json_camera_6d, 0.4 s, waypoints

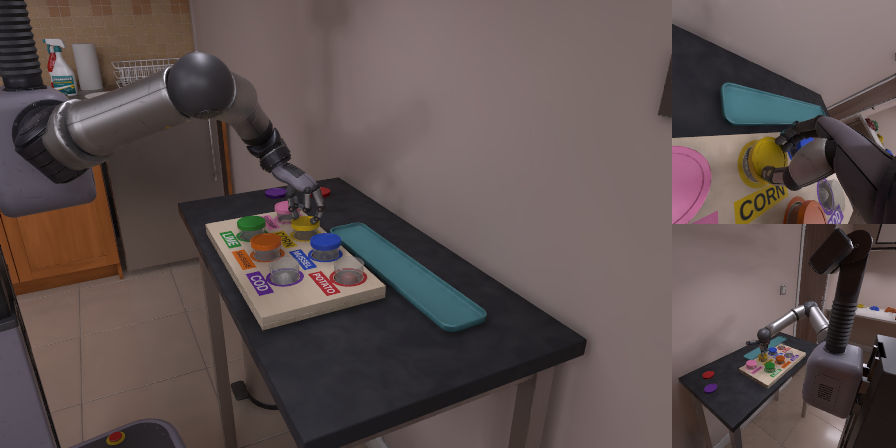R -63 -17 1069, 3 92 40, 89 16 -42, 31, tips 12 17 105, 20 61 105, 5 61 105, -8 33 55. Base. Camera 1336, -2 -92 -40
{"arm": {"position": [-0.063, -0.017, 1.069], "rotation": [0.446, -0.368, 0.816, 0.895, 0.157, -0.418], "gripper": 0.031, "thumb": [0.012, 0.017, 0.105], "index": [0.020, 0.061, 0.105], "middle": [0.005, 0.061, 0.105], "ring": [-0.008, 0.033, 0.055]}, "base": [0.000, 0.000, 0.000]}

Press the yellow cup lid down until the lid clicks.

{"arm": {"position": [-0.064, -0.005, 1.073], "rotation": [0.445, -0.362, 0.819, 0.895, 0.161, -0.416], "gripper": 0.030, "thumb": [0.013, 0.018, 0.104], "index": [0.020, 0.060, 0.106], "middle": [0.005, 0.061, 0.105], "ring": [-0.008, 0.034, 0.056]}, "base": [0.000, 0.000, 0.000]}
